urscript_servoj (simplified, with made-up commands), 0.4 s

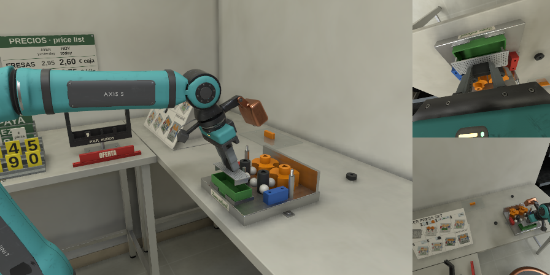R joints -15 -26 119 3 64 -8, 461 118 118, 35 14 -93, -37 93 0, 35. Camera 341 -632 446, 7 94 -32, 100 -9 -3
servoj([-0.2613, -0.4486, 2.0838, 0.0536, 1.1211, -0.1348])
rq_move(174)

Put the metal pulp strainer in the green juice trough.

servoj([-0.2658, -0.4476, 2.0979, 0.0519, 1.1073, -0.1316])
rq_move(254)
